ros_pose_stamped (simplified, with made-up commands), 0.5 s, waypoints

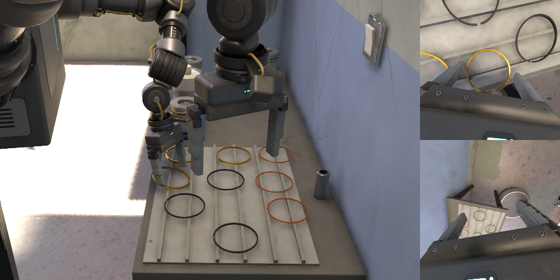R 418 -402 375, 0 0 -100, -97 -26 0, 110. L 380 112 34, 15 -22 -96, -60 -79 9, 110. Base. Camera 270 -943 700, 17 86 -47, 98 -19 2
right_pose: {position: {x: 0.4178, y: -0.4021, z: 0.3749}, orientation: {x: 0.794, y: -0.608, z: 0.001, w: 0.001}}
right_gripper: {position: 0.1100}
left_pose: {position: {x: 0.3804, y: 0.1123, z: 0.0335}, orientation: {x: 0.941, y: -0.312, z: 0.107, w: 0.082}}
left_gripper: {position: 0.1097}
base: {forward: 0.0000, left: 0.0000, turn_left: 0.000}

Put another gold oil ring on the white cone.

left_pose: {position: {x: 0.3797, y: 0.1125, z: 0.0207}, orientation: {x: 0.940, y: -0.312, z: 0.108, w: 0.082}}
left_gripper: {position: 0.0997}
base: {forward: -0.0001, left: 0.0000, turn_left: 0.000}
